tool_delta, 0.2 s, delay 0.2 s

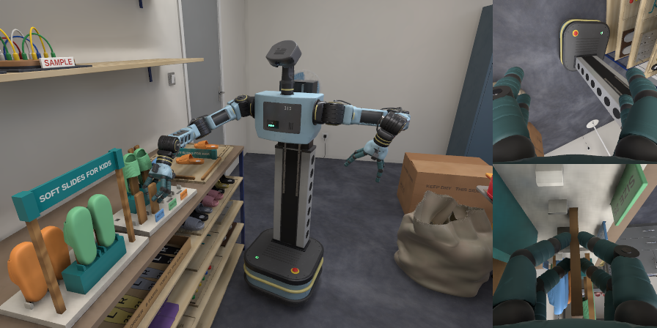R -355 517 970, -19 78 -60, 95 -2 -32, 3, tips 18 -10 129, 19 9 130, -19 10 131, -19 -9 131. L 463 456 1081, -26 92 30, -84 -36 40, 112, tips 19 66 131, 19 -66 131, -19 -66 131, -19 66 131. Base. Camera 594, -1 37 93, 100 2 0

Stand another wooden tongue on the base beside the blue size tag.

R501500502500500500497t500513494i500479487m500478487r500522487 L502500500500500500500 B500500500
